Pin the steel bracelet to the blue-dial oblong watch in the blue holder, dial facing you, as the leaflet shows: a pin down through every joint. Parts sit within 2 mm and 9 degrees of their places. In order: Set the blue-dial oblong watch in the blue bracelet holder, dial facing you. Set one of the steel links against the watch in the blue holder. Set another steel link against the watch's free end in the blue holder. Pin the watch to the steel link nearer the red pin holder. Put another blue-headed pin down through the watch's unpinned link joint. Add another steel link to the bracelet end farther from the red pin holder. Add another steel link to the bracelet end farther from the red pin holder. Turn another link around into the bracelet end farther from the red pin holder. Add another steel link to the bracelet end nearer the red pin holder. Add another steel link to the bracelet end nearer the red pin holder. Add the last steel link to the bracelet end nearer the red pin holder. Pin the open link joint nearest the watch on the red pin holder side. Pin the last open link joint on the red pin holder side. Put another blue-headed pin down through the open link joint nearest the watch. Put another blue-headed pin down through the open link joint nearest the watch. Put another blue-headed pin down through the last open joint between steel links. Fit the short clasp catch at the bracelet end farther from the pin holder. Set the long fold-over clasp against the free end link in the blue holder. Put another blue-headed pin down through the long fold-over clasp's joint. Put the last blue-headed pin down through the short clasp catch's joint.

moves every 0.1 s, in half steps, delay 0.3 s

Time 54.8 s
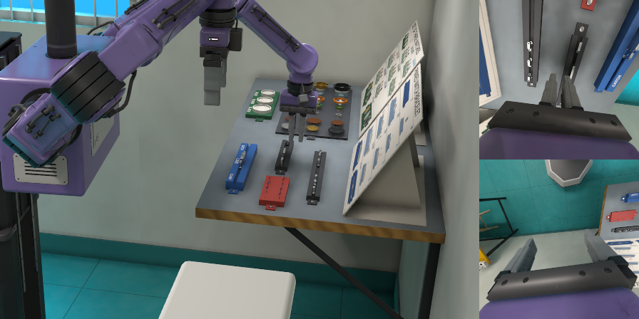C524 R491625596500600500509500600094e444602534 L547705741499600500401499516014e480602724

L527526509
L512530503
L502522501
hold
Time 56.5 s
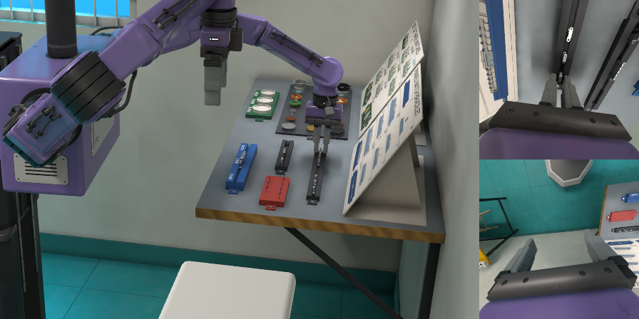C524 R491625596500600500509500600094e444601534 L562715745500600500401500517014e489622726

hold
hold
L500496500
L500478500
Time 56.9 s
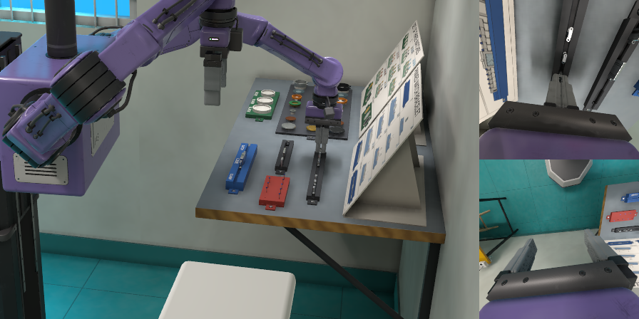C524 R491625596500600500509500600094e444601534 L562714745500600500401500517004e489622726

L498458499
L484446497
L467448495
L441464490e463422506
L419478485
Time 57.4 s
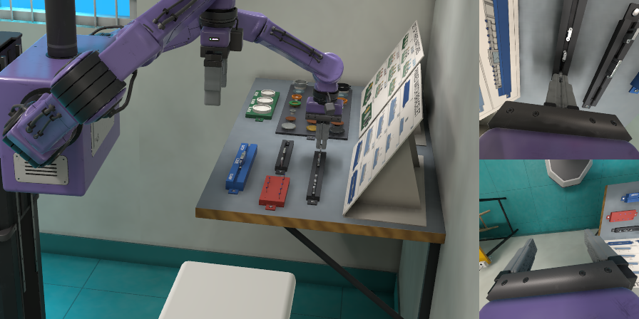C524 R491625596500600500509500600094e444601534 L562710745500600500401500517004e489620726

L401490482
L393494481
L389498479
L389500479
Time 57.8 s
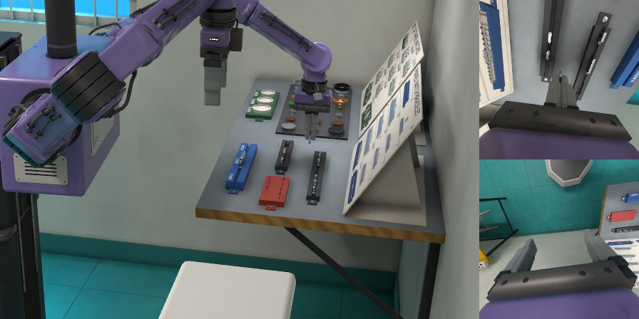C524 R491625596500600500509500600094e444601534 L552704743500600500401500517004e483608726

L389502481
L389502481
L395504482
L405504484
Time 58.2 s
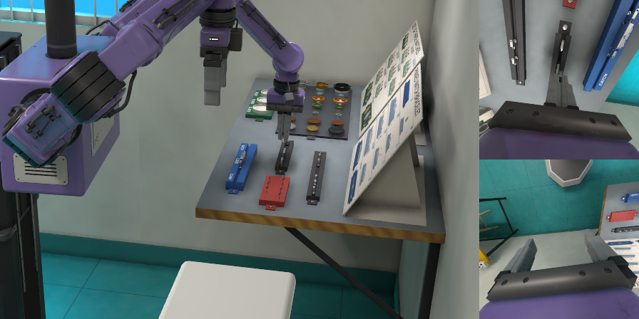C524 R491625596500600500509500600094e444601534 L533704740501600500401500517004e474594725

L427508487
L449514492
L474520495
L488522497
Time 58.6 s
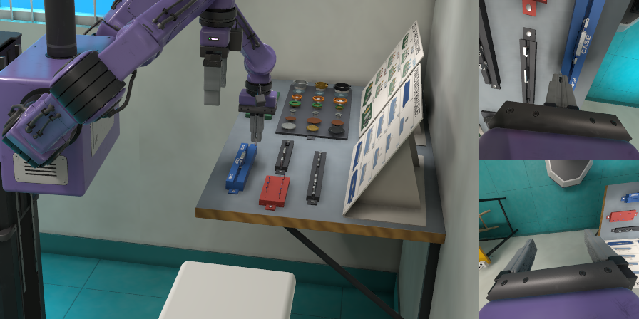C524 R491625596500600500509500600094e444601534 L516705737500600500401500517004e465586724

hold
hold
L500500500
L500500500
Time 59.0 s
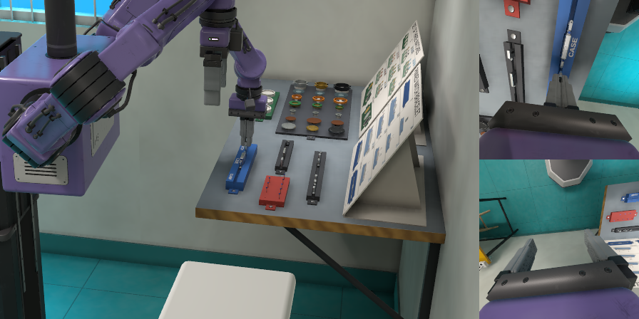C524 R491625596500600500509500600094e444601534 L511708736500600500401500517004e463585723

hold
hold
L500508500
L500518500
L499524502
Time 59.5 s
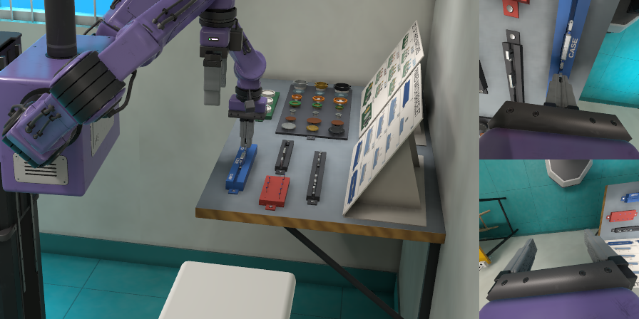C524 R491625596500600500509500600094e444602534 L511708736500600500401500517004e464585723

L500524500
L501518498
L499510493
L498504490
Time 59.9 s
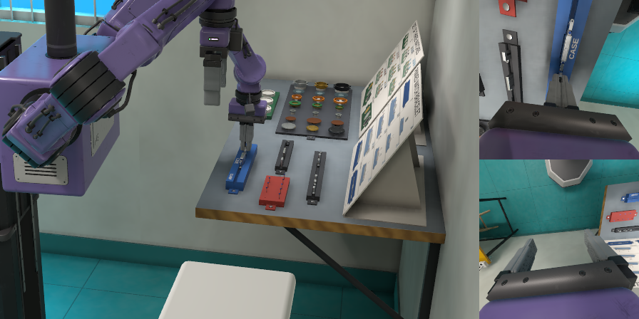C524 R491625596500600500509500600094e444602534 L511711736500600500401500517004e466586724

L497502488
L498502488
L499502491
hold
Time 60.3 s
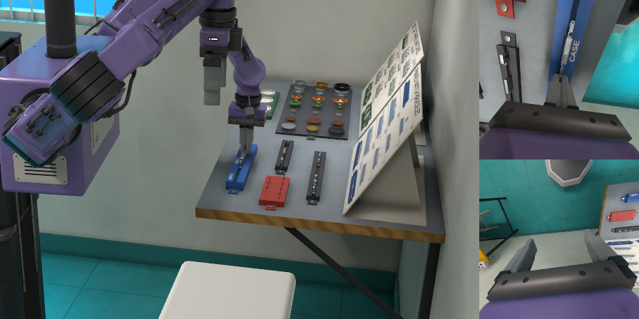C524 R491625596500600500509500600094e444601534 L511713735500600500401500517004e467587724

hold
L499502497
hold
hold
L501502498500500500510
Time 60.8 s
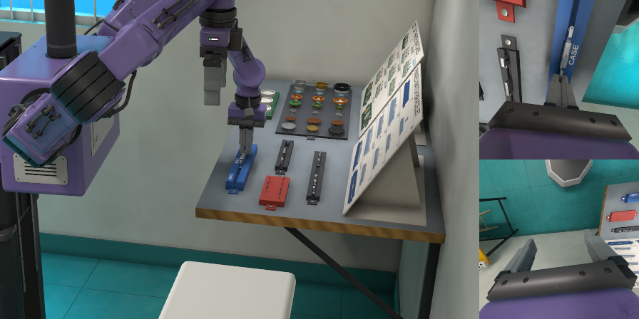C524 R491625596500600500509500600094e444602534 L511713734500600500401500517004e467587723

hold
hold
L500500500
L498488499
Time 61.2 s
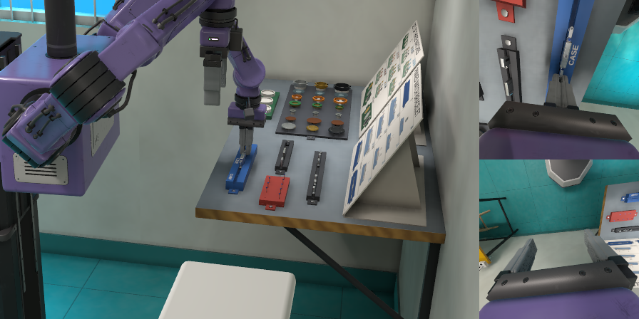C524 R491625596500600500509500600094e444602534 L511713734500600500401500516006e467587722

L497466501e474482504
L505454493
L518458484
L538472466
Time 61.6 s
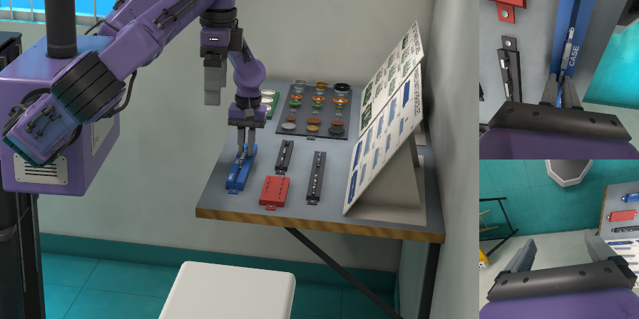C524 R491625596500600500509500600094e444602534 L511713733500600500401500517014e467587722

L559484447
L576492432
L587494422
L592496417
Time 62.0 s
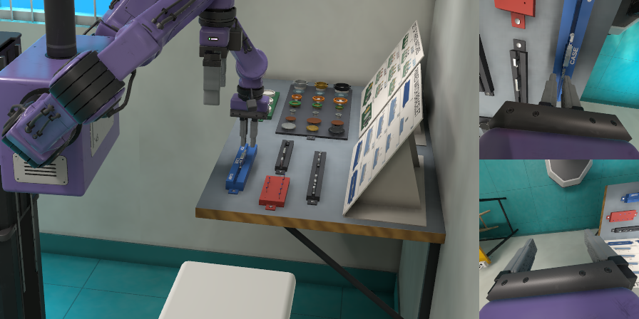C524 R491624596500600500509500600094e444602534 L513706731500600500401500516014e463584721

L592498415
L591500415
L592504417
L589504418
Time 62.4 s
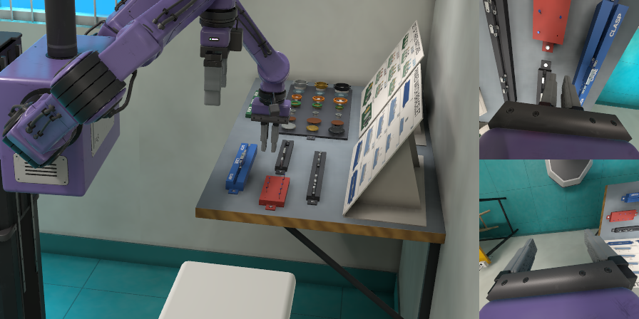C524 R491625596500600500509500600094e444602534 L527704719500600501401499516014e470588713

L584506425
L568508437
L550516454
L531522472
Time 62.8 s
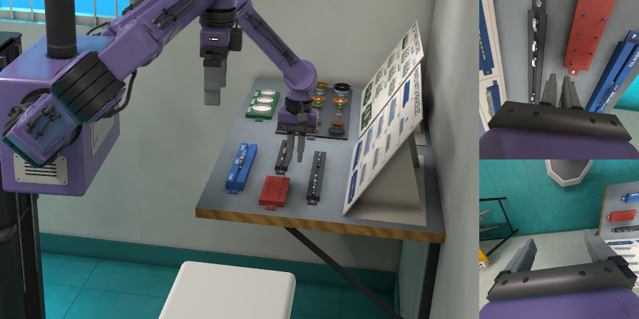C524 R491625596500600500509500600094e444602534 L543705705499600501401499516014e478596705

L516528487
L506526496
hold
L500506500
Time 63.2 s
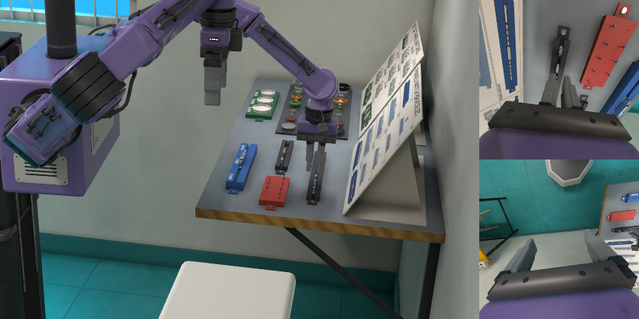C524 R491625596500600500509500600094e444602534 L553707696499600501401499517014e484605700

hold
hold
hold
L500512500
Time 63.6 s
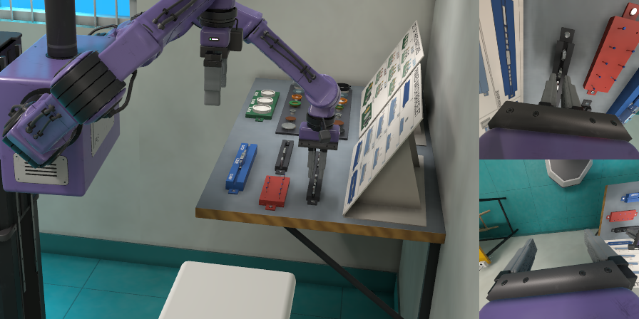C524 R491625596500600500509500600094e444602534 L554710695500600500401500516014e485607700

L501522498
L501526498
L501518498
hold
hold
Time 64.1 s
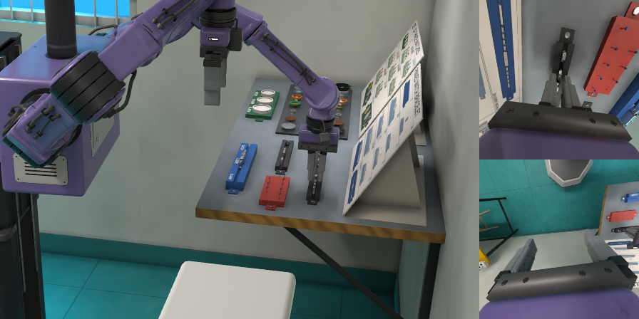C524 R491625596500600500509500600094e444602534 L553713695500600500401500516014e486608700

hold
L499500502500500500486
hold
hold
hold
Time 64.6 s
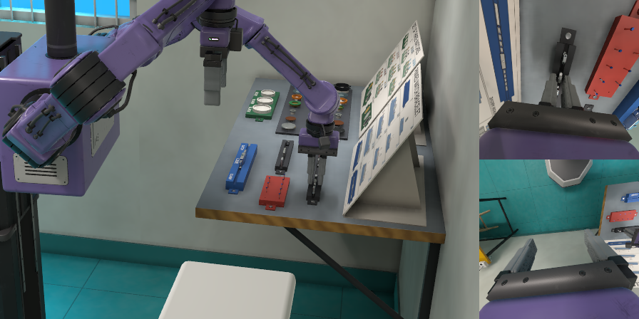C524 R491625596500600500509500600094e444602534 L554714695500600500401500516014e486609699

L500488500
L500468500
L493450506
L481446518
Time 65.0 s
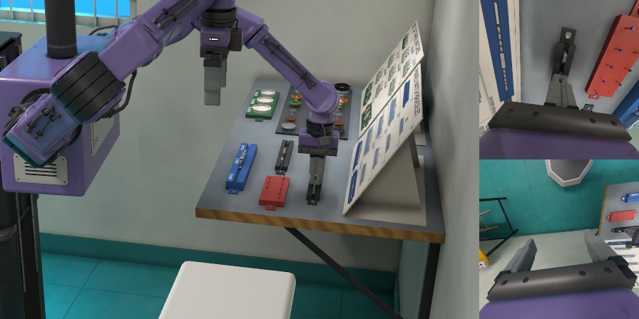C524 R491625596500600500509500600094e444602534 L554714695500600500401500516004e486609699

L462456538
L441472562
L425484579e461442551
L416492590e456444557
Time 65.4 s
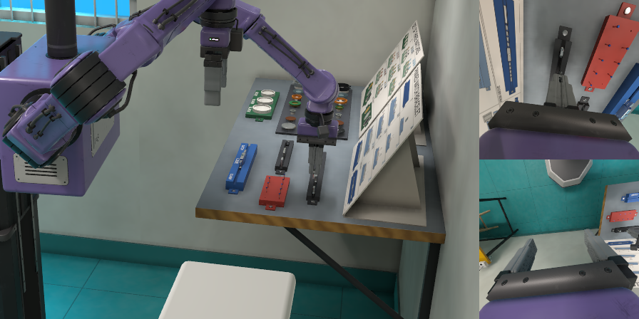C524 R491625596500600500509500600094e444602534 L552707696500600500401500517004e484605700

L412496595
L409498596
L407500595
L407502595
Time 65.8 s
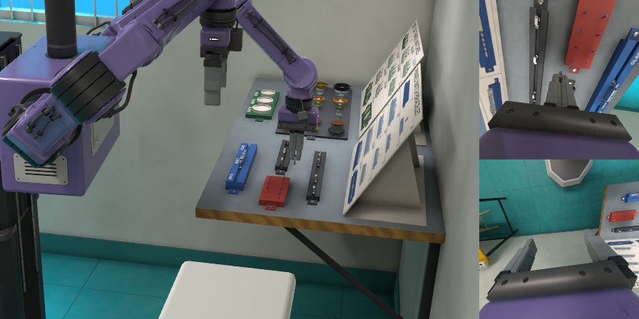C524 R491625596500600500509500600094e444601534 L540704710501600500401500516004e477595707

L411506593
L418506587
L433508571
L449512554
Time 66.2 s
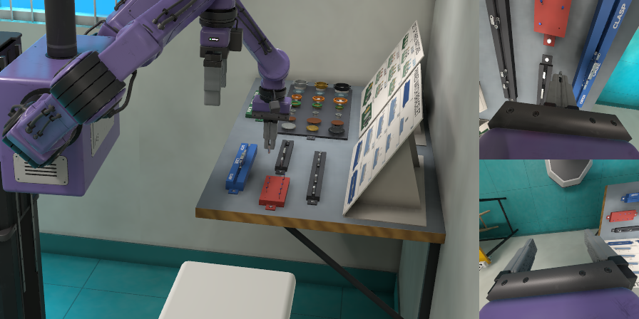C524 R491625596500600500509500600094e444602534 L524704726500600500401500517004e469587717

L469516532
L484520517
L495518507
hold
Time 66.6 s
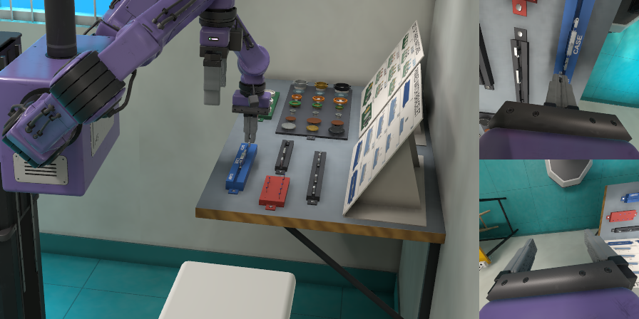C524 R491625596500600500509500600094e444602534 L513706738500600500401500517004e463584724

hold
hold
hold
hold
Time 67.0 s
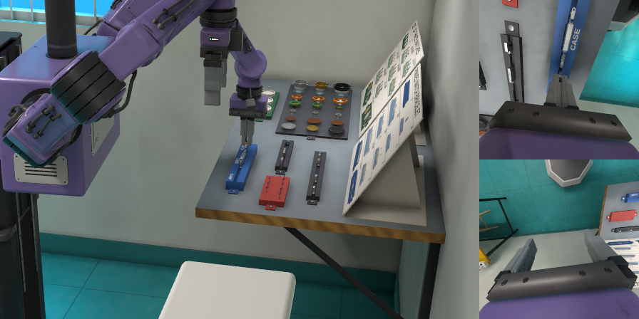C524 R491625596500600500509500600094e444602534 L511708739500600500401500517004e464586726

L501508498
L501518498
L500524500
L500524500
L499518497
L499510493
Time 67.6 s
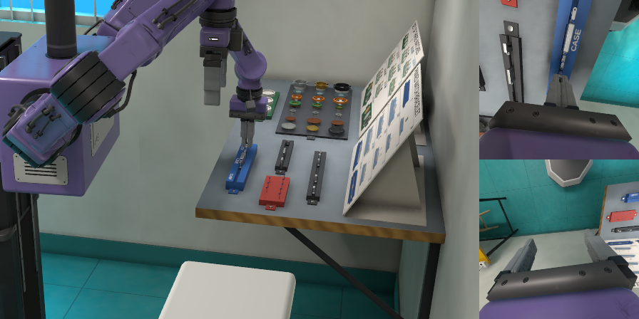C524 R491625596500600500509500600094e444602534 L512710739500600500401500516004e465586726

L498504488
L497504486
L497504486
hold
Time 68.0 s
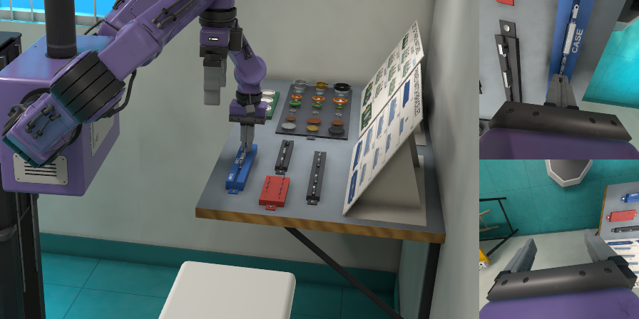C524 R491625596500600500509500600094e444601534 L511712739500600500401500516004e466588726

L499504493
hold
hold
hold
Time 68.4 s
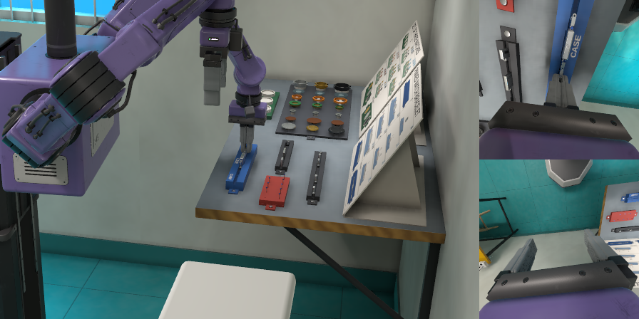C524 R491625596500600500509500600094e444602534 L511712737500600501401500516004e467587725

L499504497498500499510
hold
L500502500
hold
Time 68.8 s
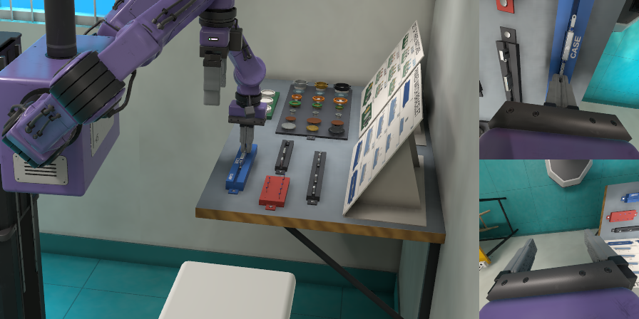C524 R491625596500600500509500600094e444602534 L511712737500600500401500516007e467587725

hold
hold
hold
L500478500
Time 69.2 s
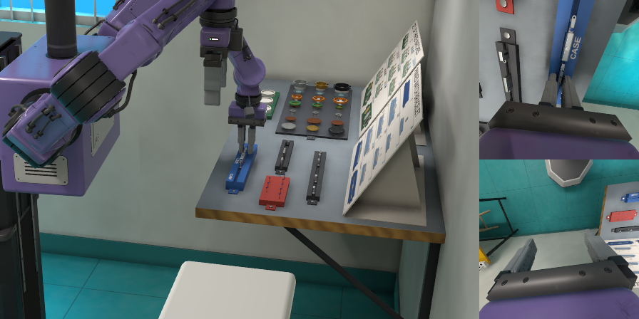C524 R491625596500600500509500600094e444602534 L511713737500600500401500517014e467588725

L503458499500504500500
L510452498500524500500
L520464493500552500500
L538480488502586501500e496508535
L555490484502610501500e508524549
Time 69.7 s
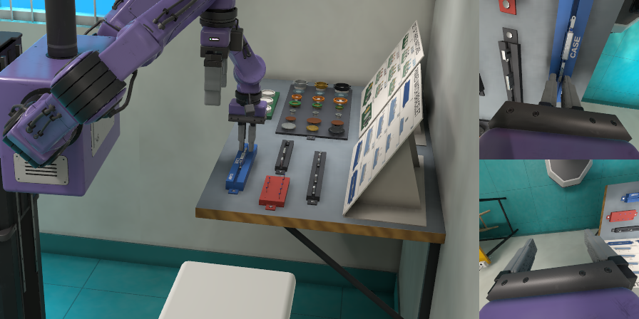C524 R492625596500600500509500600094e444602534 L511710737501600500401501517014e465586725

L566496482500624500500e517534553
L571498480500628500500e521542552
L574496479500628500500
L574498479500628500500
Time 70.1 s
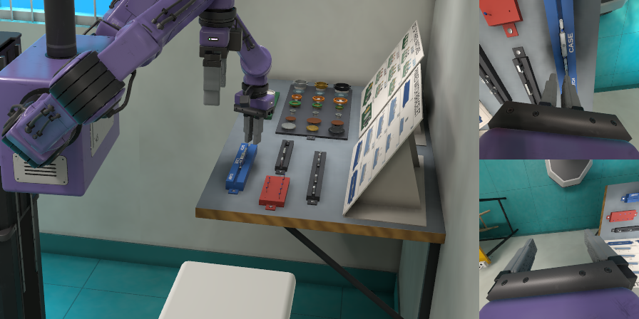C524 R491625596500600500509500600094e444601534 L517705735500600500417500556014e463586729

L574498479500628500500
L574500479500628500500
L574500479498628499500
L574500479498628499500
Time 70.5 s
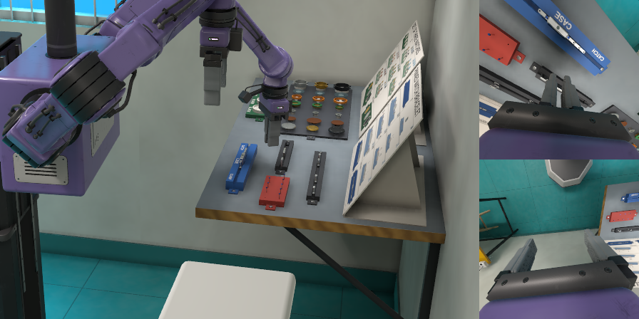C524 R491625596500600500509500600094e444602534 L529705731500600500479500598014e467594738

L574502479499628497500
L574504479499630497500e539568506
L570504479501630498500e537566500
L562506483501626498500
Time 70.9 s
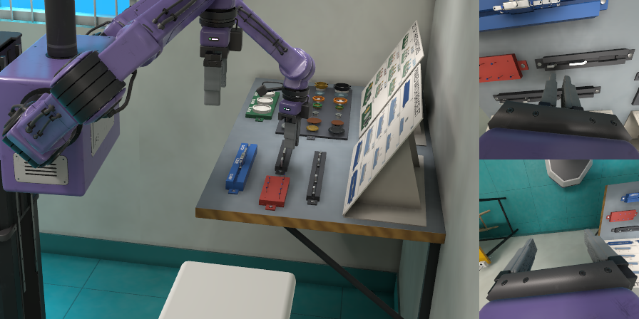C524 R491625596500600500509500600094e444602534 L542705728499600500552501585014e473604742

L547510485501612498500
L533518490498592499500
L518524493498558499500
L508528497
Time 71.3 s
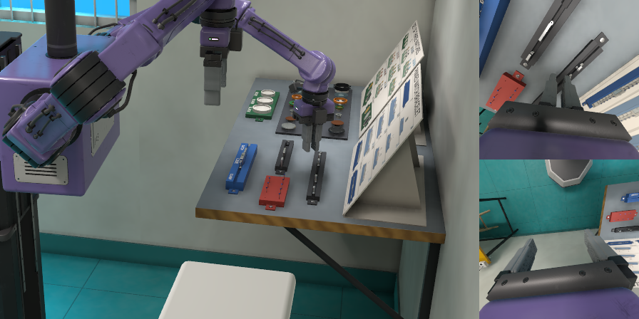C524 R491625596500600500509500600094e444601534 L554705725500600500597500526014e480615743

L503522499501508498500
L500512500
hold
hold
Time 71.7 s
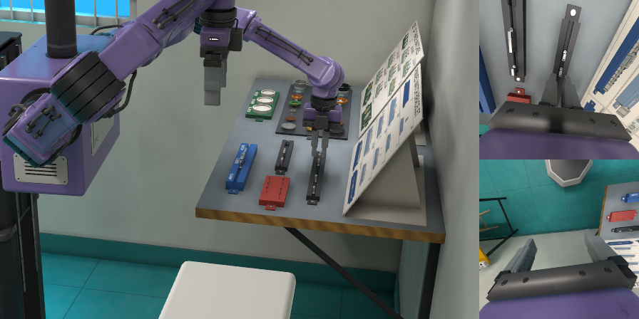C524 R491625596500600500509500600094e444601534 L558709723499600500599500484014e483622741

hold
L500512500
L500522500
L500526500
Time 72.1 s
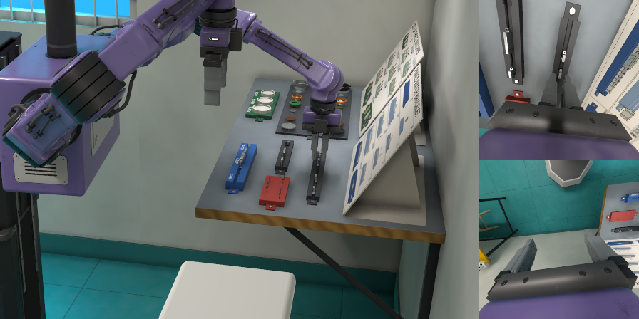C524 R491625596500600500509500600094e444601534 L558710723500600500599500483014e483622741

L500520500
hold
hold
hold
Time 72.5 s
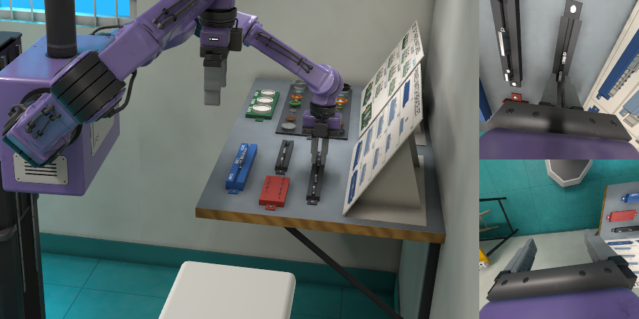C524 R491625596500600500509500600094e444601534 L558714723500600500599500484014e484623741

L500500500500500500486
hold
hold
hold
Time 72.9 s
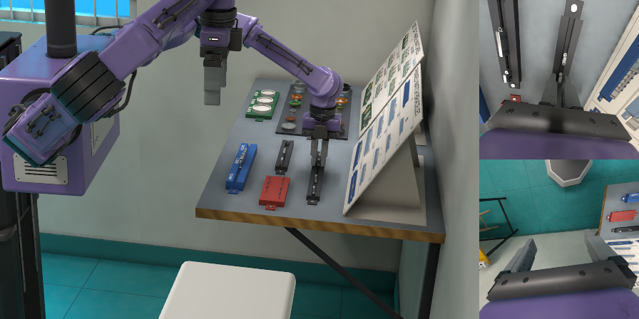C524 R491625596500600500509500600094e444601534 L558715723500600500599500484012e484624740

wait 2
L498478499
L498456499500496500500
L490442504500474500500
L479448508500448500500
L461464516500414500500e470454520
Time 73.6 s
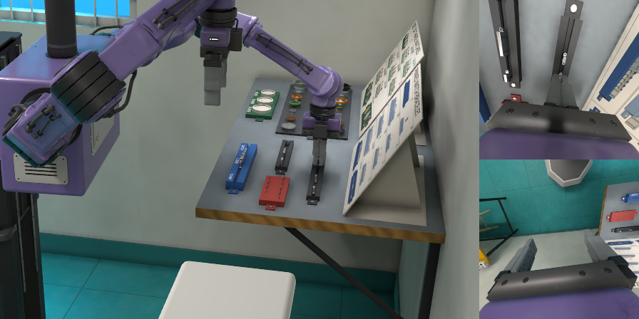C524 R491625596500600500509500600094e444601534 L558713723500600500599500484004e484624740

L448480521499392502500
L436492527499376502500
L428496530499372502500
L426498532499370502500
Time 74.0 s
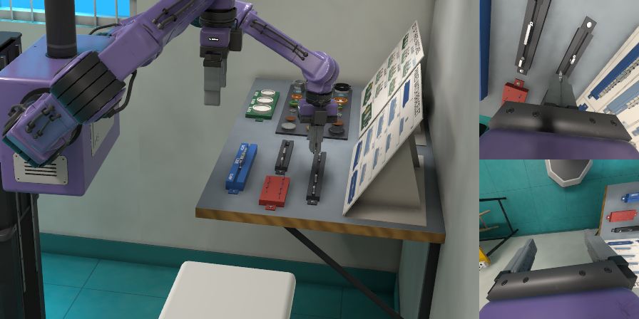C524 R491625596500600500509500600094e444601534 L554705725501600500599499517004e480616742

L427498530499370502500
L427498530499370502500e460442492
L427500530500370500500e461444484
L426500532502372501500e464444476
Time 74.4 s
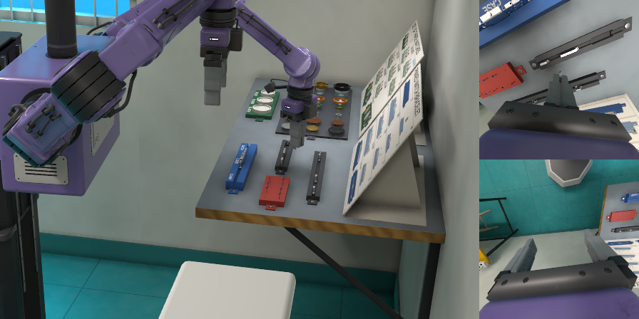C524 R491625596500600500509500600094e444601534 L542704730500600500560500580004e473607745

L426502532501372503500
L428502532499372502500
L428502530499370502500
L434502528500370500500
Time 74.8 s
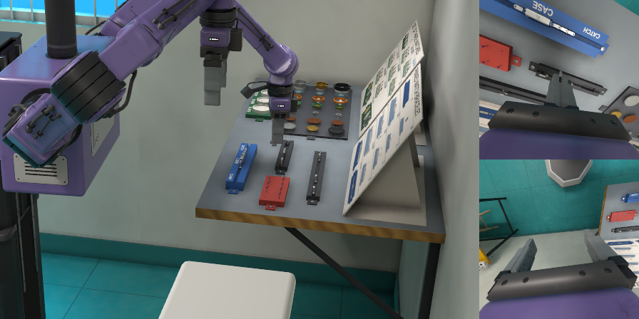C524 R491625596500600500509500600094e444602534 L530704735501600500488500599004e466597743

L439504526500374500500
L452508521500388500500e495480461
L466512514499408502500e504490471
L482518507499442502500e510500482
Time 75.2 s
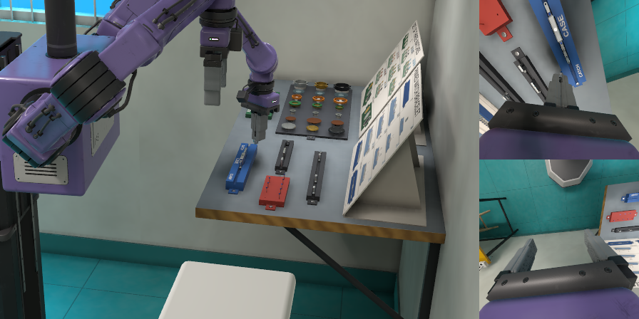C524 R491625596500600500509500600094e444601534 L518705740500600500422501563004e462588735

L492520503e515506491
L497516501e509506499
Le504504502
hold
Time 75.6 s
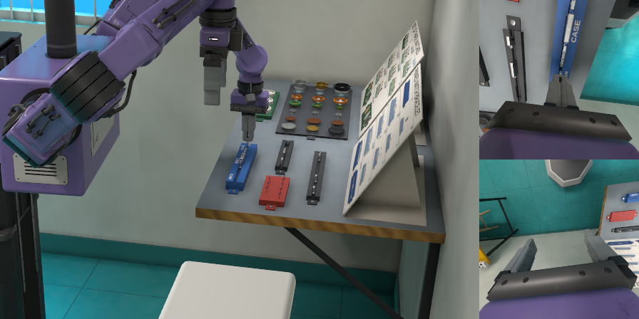C524 R491625596500600500509500600094e444601534 L512707742500600499402500517004e462586730

hold
hold
hold
L500508500
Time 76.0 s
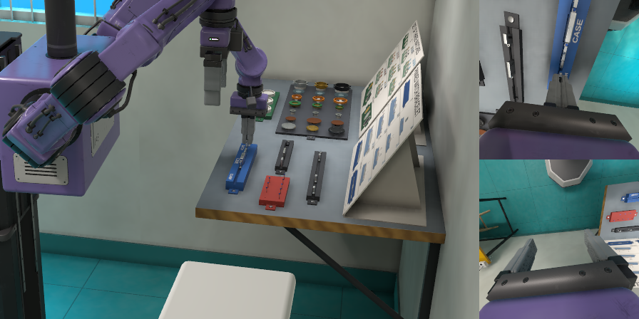C524 R491625596500600500509500600094e444602534 L512708742500600499401500516004e463586729

L501516498
L501524498
L501524498
L499518497
L498510495
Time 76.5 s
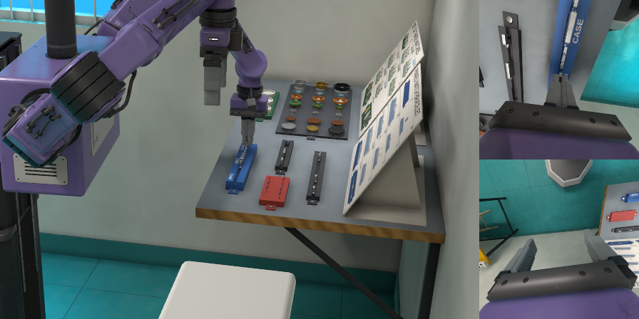C524 R491625596500600500509500600094e444602534 L512710742500600499401500516004e464587730

L498504490
L497504488
L498502488
L498502490500500500500
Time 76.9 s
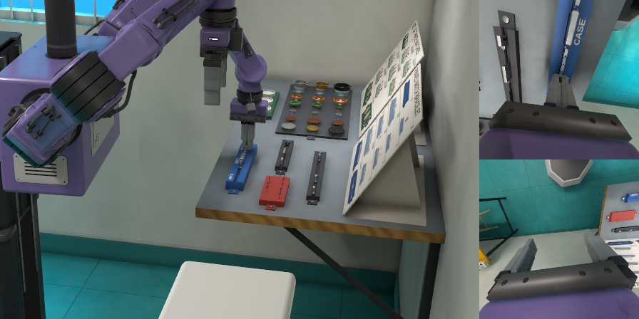C524 R491625596500600500509500600094e444602534 L512713742500600500401500516004e466589730

L500502494
hold
hold
L501502498500500500510
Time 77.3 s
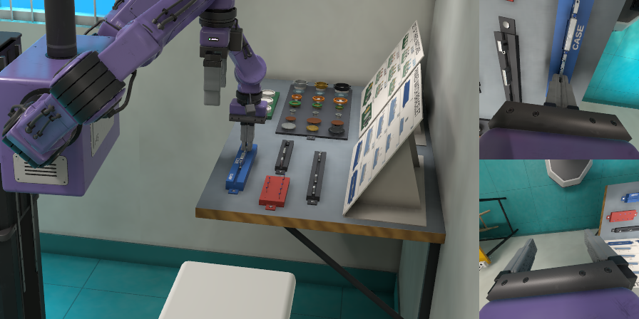C524 R491625596500600500509500600094e444602534 L512713740500600500401500516004e466588729

hold
hold
hold
hold
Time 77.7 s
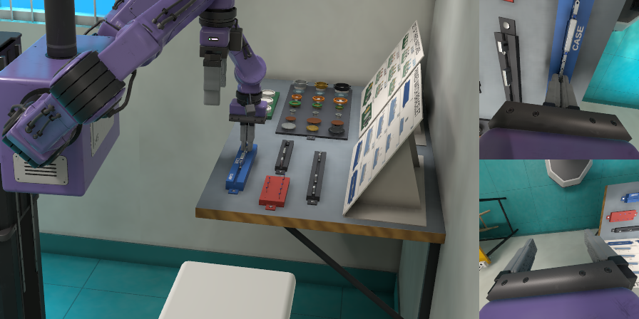C524 R491625596500600500509500600094e444602534 L512713740500600500401500516015e466588728

hold
L498478499
L501458498500504500500
L508452491500526500500
L517464481500552500500
L535480465500586500500e496506524
